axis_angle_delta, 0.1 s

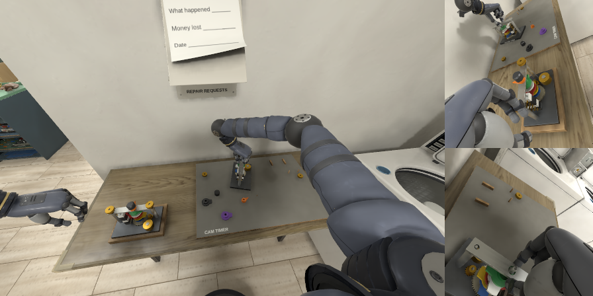R 578 -301 982, -2 0 -100, -49 -87 1, 7, tips 16 31 124, 16 61 126, 6 45 63, -10 43 56, -22 42 51. L 483 329 1044, 1 -7 -100, -20 98 -7, 18, tips 15 -30 124, 24 -63 126, 6 -63 125, -10 -40 66, -21 -39 60. Base. Camera 130 -30 1509, 71 -27 -65, -35 -94 0

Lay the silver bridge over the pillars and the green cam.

right position: 0.0 0.0 -0.2; gripper: 0.0; thumb: 0.4 2.9 -1.2; index: 0.4 -2.8 -1.2; middle: 0.0 0.0 0.0; ring: 0.0 0.0 0.0; little: 0.0 0.0 0.0
left position: 0.0 0.0 0.0; gripper: 1.8; thumb: 0.0 0.0 0.0; index: 0.0 0.0 0.0; middle: 0.0 -0.1 0.0; ring: 0.0 0.0 0.0; little: 0.0 0.0 0.0
base: 0.0 0.0 0.0
